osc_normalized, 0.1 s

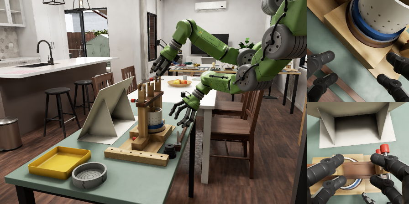R 601 -133 321, 58 -1 -82, -4 -100 -2, 36, tips 18 -27 146, 18 26 146, -18 26 147, -18 -26 147. L 488 -121 84, 57 22 -79, 64 -73 25, 73, tips 19 48 147, 18 -41 147, -18 -38 147, -18 38 147. Base. Camera 259 948 479, 31 -91 -26, -95 -31 -2

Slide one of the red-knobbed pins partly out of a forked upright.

[0.058, -0.067, 0.016, 0.056, 0.158, 0.021, 0.41, 0.000, 0.000, 0.000, 0.000, 0.000, 0.000, 0.000, 0.000, 0.000, 0.000, 0.000, 0.000, -0.016, -0.032, -0.006, -0.074, 0.077, 0.123, 0.14, 0.000, -0.018, 0.000, 0.000, 0.024, 0.000, 0.000, 0.020, 0.000, 0.000, -0.017, 0.000, 0.000, 0.000, 0.000]
